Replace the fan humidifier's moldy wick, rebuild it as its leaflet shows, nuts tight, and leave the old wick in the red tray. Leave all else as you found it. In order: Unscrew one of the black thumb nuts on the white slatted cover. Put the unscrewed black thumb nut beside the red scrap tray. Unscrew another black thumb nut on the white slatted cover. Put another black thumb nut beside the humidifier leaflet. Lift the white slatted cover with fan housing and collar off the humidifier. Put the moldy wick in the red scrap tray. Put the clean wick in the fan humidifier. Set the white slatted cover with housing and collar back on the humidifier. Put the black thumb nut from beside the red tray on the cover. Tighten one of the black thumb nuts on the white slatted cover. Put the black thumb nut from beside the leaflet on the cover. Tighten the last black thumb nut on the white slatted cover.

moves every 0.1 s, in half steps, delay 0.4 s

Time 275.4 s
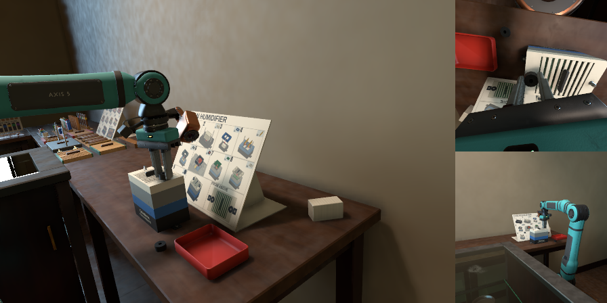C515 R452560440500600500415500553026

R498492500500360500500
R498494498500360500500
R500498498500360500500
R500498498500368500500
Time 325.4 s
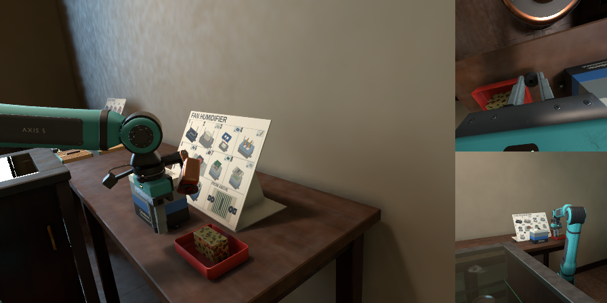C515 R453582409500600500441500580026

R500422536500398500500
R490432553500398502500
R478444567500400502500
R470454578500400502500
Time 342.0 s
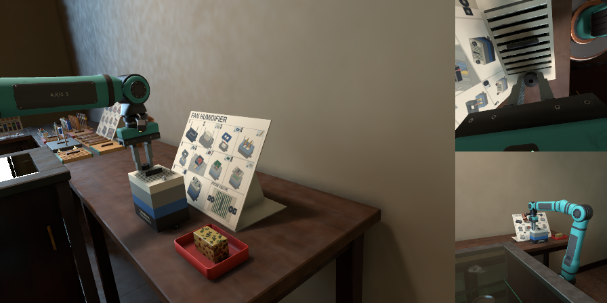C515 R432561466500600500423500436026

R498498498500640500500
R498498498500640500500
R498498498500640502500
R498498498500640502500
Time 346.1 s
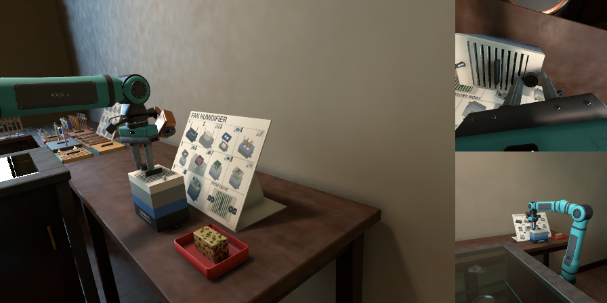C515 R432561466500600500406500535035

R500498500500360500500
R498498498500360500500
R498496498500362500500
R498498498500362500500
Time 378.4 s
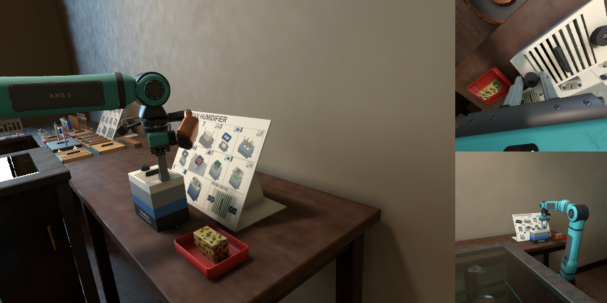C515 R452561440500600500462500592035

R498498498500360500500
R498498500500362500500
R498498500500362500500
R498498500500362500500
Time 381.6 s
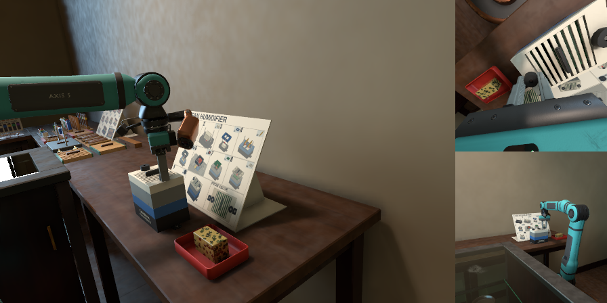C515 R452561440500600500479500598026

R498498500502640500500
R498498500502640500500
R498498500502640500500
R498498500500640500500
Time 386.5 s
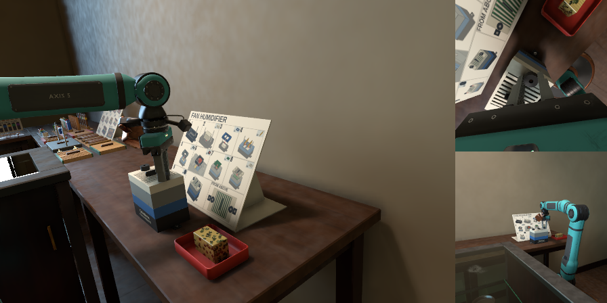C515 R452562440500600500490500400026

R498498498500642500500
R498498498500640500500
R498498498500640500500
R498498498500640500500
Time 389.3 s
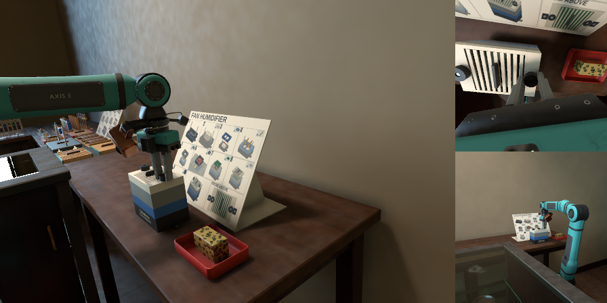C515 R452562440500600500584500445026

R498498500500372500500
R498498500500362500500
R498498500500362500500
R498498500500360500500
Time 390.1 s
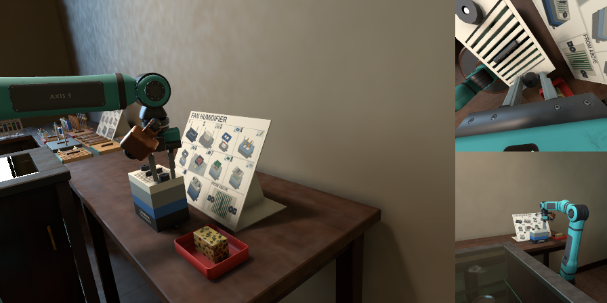C515 R452562440500600500595500532035

R498498498500362500500
R498498500502360500500
R498498500502360500500
R498498500502360500500
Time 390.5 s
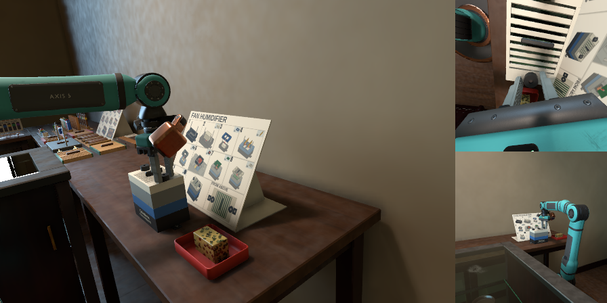C515 R452562440500600500541500591035

R498498500500360498500
R498498498500360498500
R498498498500360500500
R498498498500362500500
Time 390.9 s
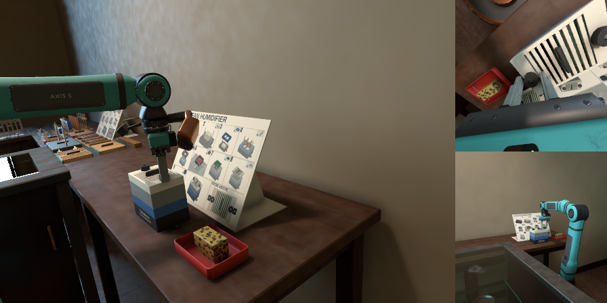C515 R452562440499600500462500592035

R498498500500362500500
R498498500502362500500
R498498500500360500500
R498498498500360500500
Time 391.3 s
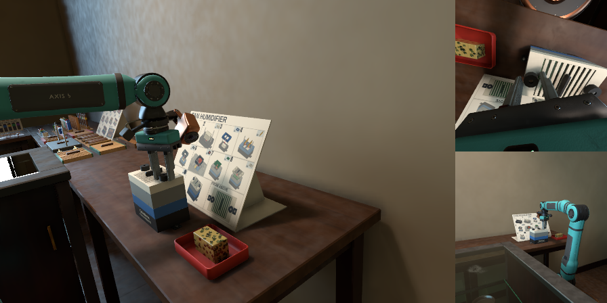C515 R452562440500600500406500535035

R498498500500360500500
R498498498500360502500
R498498500500360502500
R500498500500368500500
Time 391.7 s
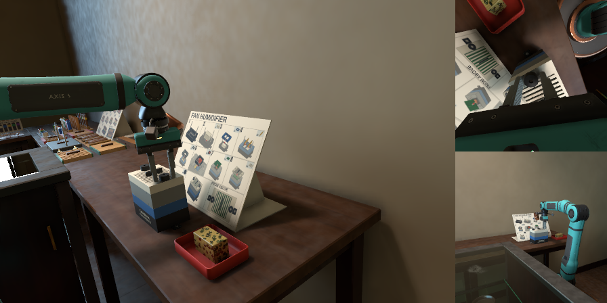C515 R452562440500600500406500466035

R498498500500406500500
R498498498500450500465
hold
R498498500500502500500
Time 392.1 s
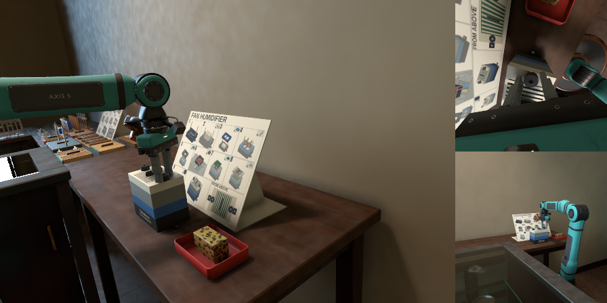C515 R452562440500600500471500404035

R498498500500544500500
R498498500500588500500
R498498500500622500500
R498498500500636500500
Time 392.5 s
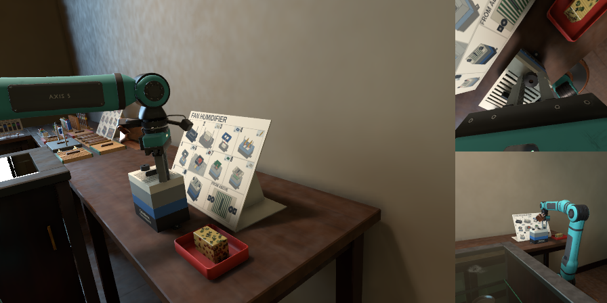C515 R452562440500600500502500400027

R498498500500638500500
R498498500500640500500
R498498500500640500500
R498498500500640500500
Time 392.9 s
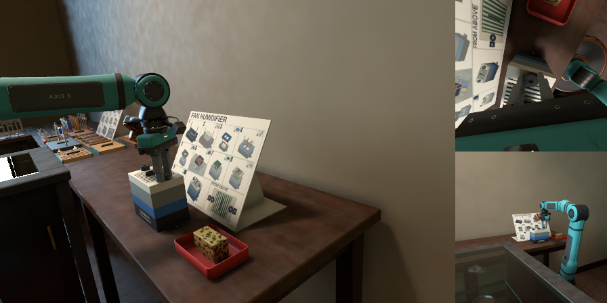C515 R452562440500600500454500411027

R498498500500640500500
R498498500500640500500
R498498500500640500500
R498498500500640500500
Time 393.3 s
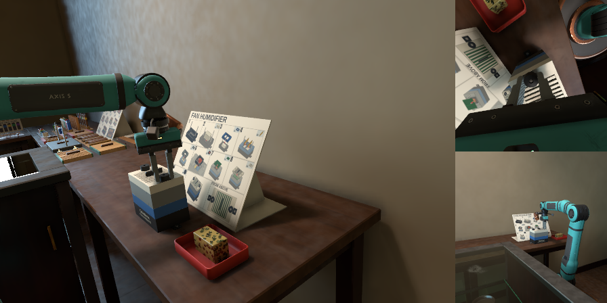C515 R452562440500600500407500463027

R498498500500640500500
R498498500500640500500
R498498500500640500500
R498498500500640500500
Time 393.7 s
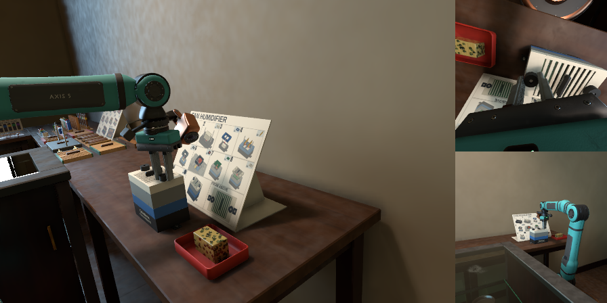C515 R452562440500600500409500542027

R498498500500640500500
R498498500500640500500
R498498500500640500500
R498498500500640500500
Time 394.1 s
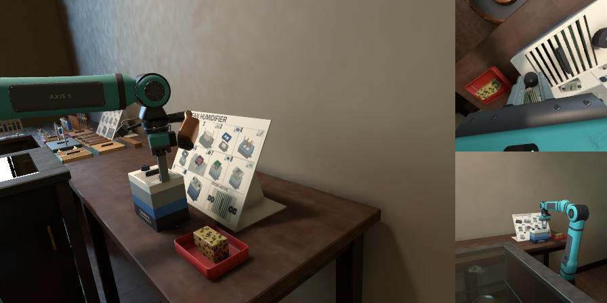C515 R452562440500600500479500598027

R498498500500640500500
R498498500500640500500
R498498500500640500500
R498498500500640500500
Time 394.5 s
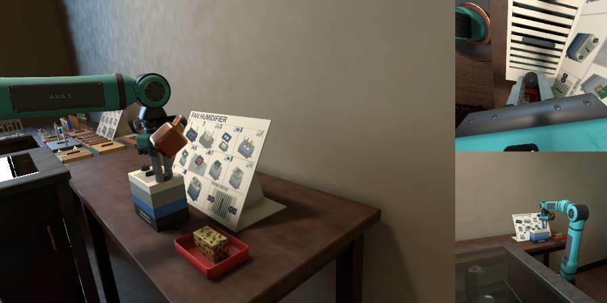C515 R452562440500600500548500588027

R498498500500642500500
R498498500500636500500
R498498498500600500500
hold
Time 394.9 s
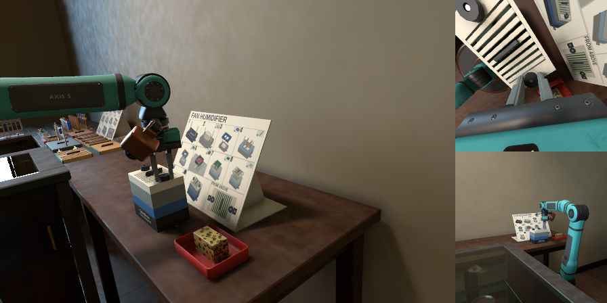C515 R452562440500600500599500516026

hold
hold
hold
R498498500500504500516
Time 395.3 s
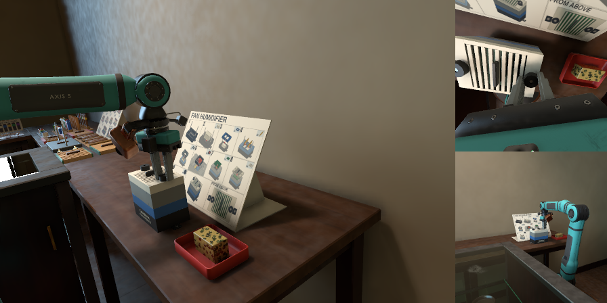C515 R452562440500600500586500449027

hold
hold
hold
hold
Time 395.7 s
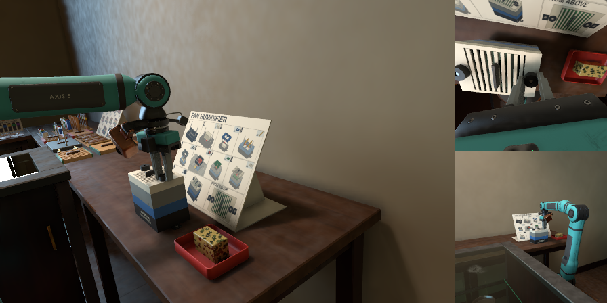C515 R452562440500600500585500447030

hold
R498480500
R498458498
R493426495
R487404492
R468392483
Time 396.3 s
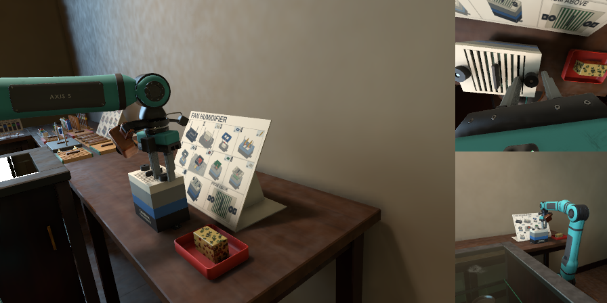C515 R452562440500600500584500445042

R451394474500500500540
R435408464500500500540
R429430461500500500540
R441458465500500500540
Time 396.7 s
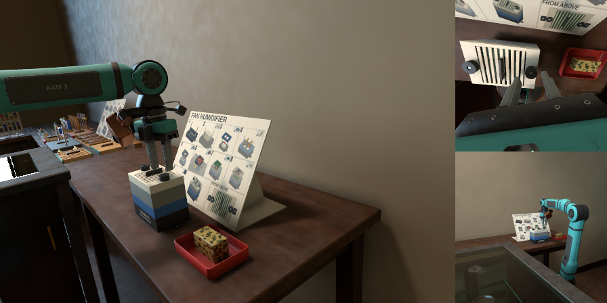C515 R451552439500600500584500445042

R457482475500500500524
R476496486
hold
R494498497
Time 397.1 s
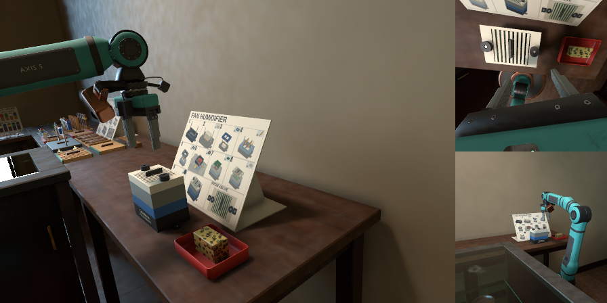C515 R444538435500600500584500445079

hold
hold
hold
hold
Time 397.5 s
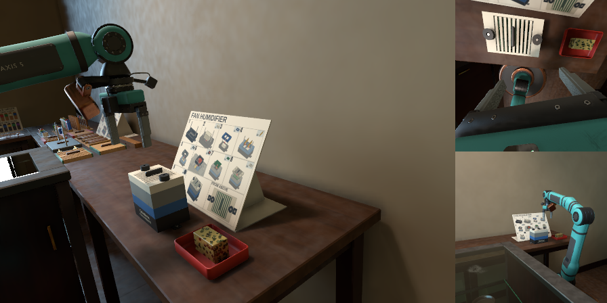C515 R437535431500600500584500445110

hold
hold
hold
hold
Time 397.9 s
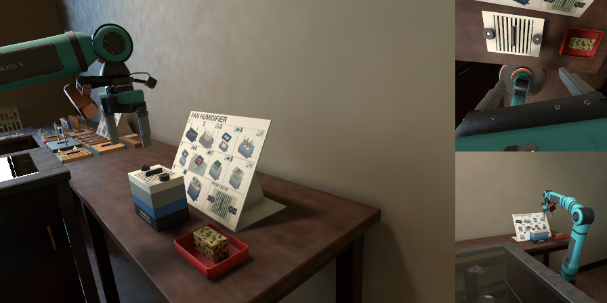C515 R437534431500600500584500445110

hold
hold
hold
hold
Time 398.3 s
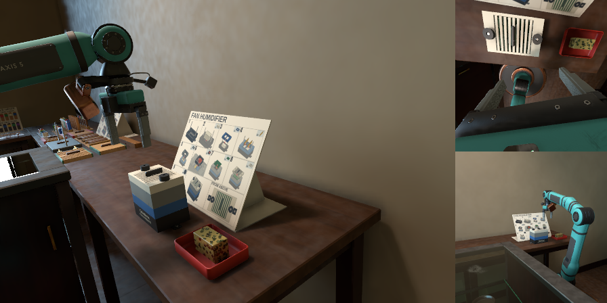C515 R437534431500600500584500445110

done
